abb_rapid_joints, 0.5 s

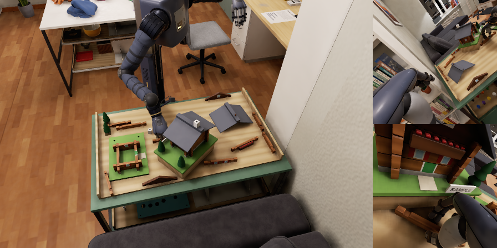R joints -32 13 43 116 26 -60 27, 286 -524 40, 16 13 -98, 62 -78 0, 23, tips 15 28 124, 24 66 126, 7 66 125, -10 40 66, -21 39 60. L joints 30 66 -6 135 99 -71 -6, 389 190 379, 13 -22 -97, -48 84 -26, 96, tips 15 12 123, 21 -106 124, 4 -106 125, -13 -107 122, -28 -104 102. Torso joints 718. Base. Camera 761 -1305 1144, -28 61 -74, 91 42 -1
T_ROB_R: MoveAbsJ [-31.9,13.3,43.0,116.5,25.9,-59.5,26.6], vmax, fine, tool0;
T_ROB_R: g_MoveTo 22.7;
T_ROB_R: Set_thumb [15.0,28.0,124.3];
T_ROB_R: Set_index [23.9,65.7,125.6];
T_ROB_R: Set_middle [6.8,65.7,125.3];
T_ROB_R: Set_ring [-9.8,40.1,66.3];
T_ROB_R: Set_little [-21.0,39.1,59.8];
T_ROB_L: MoveAbsJ [30.4,65.8,-6.1,134.7,98.7,-71.5,-6.2], vmax, fine, tool0;
T_ROB_L: g_MoveTo 96.0;
T_ROB_L: Set_thumb [15.1,12.0,123.1];
T_ROB_L: Set_index [21.1,-105.7,124.2];
T_ROB_L: Set_middle [4.0,-106.2,125.3];
T_ROB_L: Set_ring [-12.5,-106.9,121.5];
T_ROB_L: Set_little [-28.1,-104.4,102.2];
Set_torso [718.4];
Set_base [0.0,0.0,0.0];

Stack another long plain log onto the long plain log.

T_ROB_R: MoveAbsJ [-32.4,13.4,42.0,115.5,25.5,-57.8,27.2], vmax, fine, tool0;
T_ROB_R: g_MoveTo 5.1;
T_ROB_R: Set_thumb [15.1,35.7,124.3];
T_ROB_R: Set_index [24.0,56.9,125.7];
T_ROB_R: Set_middle [6.8,55.7,125.4];
T_ROB_R: Set_ring [-9.9,40.1,66.0];
T_ROB_R: Set_little [-21.6,39.2,59.1];
T_ROB_L: MoveAbsJ [30.4,65.7,-6.1,134.8,98.6,-71.5,-6.2], vmax, fine, tool0;
Set_base [0.0,-0.1,0.0];
